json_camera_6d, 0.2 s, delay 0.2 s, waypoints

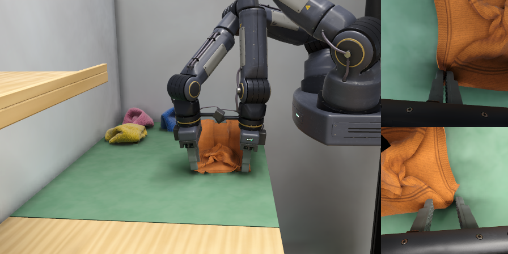R 13 99 1148, 14 91 39, -15 41 -90, 36. L 155 113 1139, -6 93 36, 11 -35 93, 4. Base. Camera 1192, -2 -97 -25
{"right": {"position": [0.013, 0.099, 1.148], "rotation": [0.979, -0.064, -0.191, -0.148, 0.412, -0.899], "gripper": 0.036}, "left": {"position": [0.155, 0.113, 1.139], "rotation": [-0.992, -0.096, 0.084, 0.112, -0.347, 0.931], "gripper": 0.004}, "base": [0.000, 0.000, 0.000]}

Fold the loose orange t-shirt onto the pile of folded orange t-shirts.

{"right": {"position": [0.014, 0.103, 1.150], "rotation": [0.980, -0.064, -0.191, -0.149, 0.412, -0.899], "gripper": 0.037}, "left": {"position": [0.156, 0.115, 1.140], "rotation": [-0.992, -0.089, 0.088, 0.114, -0.353, 0.929], "gripper": 0.006}, "base": [0.000, 0.000, 0.000]}
